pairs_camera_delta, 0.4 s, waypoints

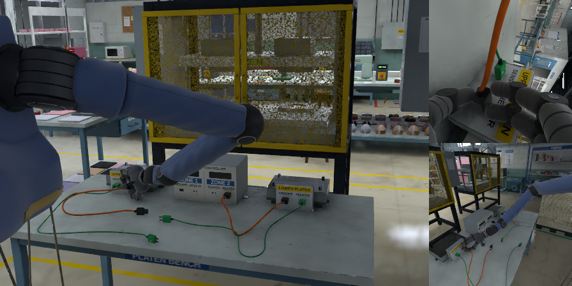R -367 162 1976, -54 15 83, -35 -93 -5, 18, tips 0 -48 171, 15 -4 166, -15 -9 159. Base. Camera 700, -3 -97 -24

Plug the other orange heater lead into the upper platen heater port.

position x=+18 y=+3 z=-18 grip=-1 thumb thumb_x=+0 thumb_y=-1 thumb_z=-1 index index_x=+0 index_y=-5 index_z=-3 middle middle_x=+0 middle_y=+0 middle_z=+2 | base forward=+0 left=+0 turn_left=+0.0
